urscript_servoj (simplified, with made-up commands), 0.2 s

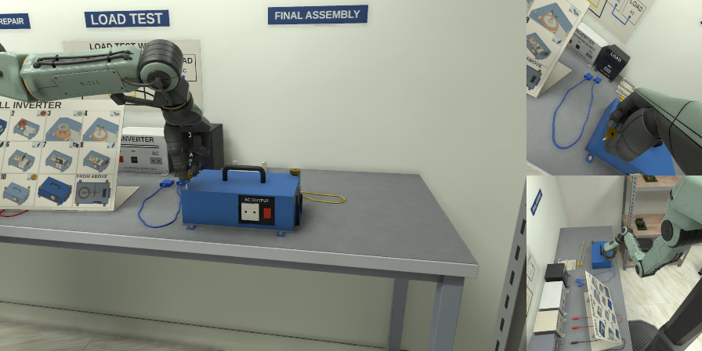R joints 20 16 79 37 -88 -79, 584 -55 128, 0 0 -100, 50 87 0, 17, tips 19 35 148, 30 71 149, 8 73 150, -13 51 68. Torso joints 831. Base. Camera 475 -901 381, 31 90 -30, 95 -33 0
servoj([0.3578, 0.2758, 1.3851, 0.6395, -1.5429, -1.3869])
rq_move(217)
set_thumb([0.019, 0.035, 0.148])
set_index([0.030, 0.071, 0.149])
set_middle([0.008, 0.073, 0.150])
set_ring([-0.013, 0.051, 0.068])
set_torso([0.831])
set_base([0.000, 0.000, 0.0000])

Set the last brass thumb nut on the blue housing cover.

servoj([0.3564, 0.2760, 1.3792, 0.6349, -1.5357, -1.3887])
rq_move(250)
set_thumb([0.020, 0.047, 0.145])
set_index([0.030, 0.066, 0.148])
set_middle([0.008, 0.067, 0.147])
set_ring([-0.013, 0.051, 0.067])
set_base([0.000, 0.000, -0.0003])
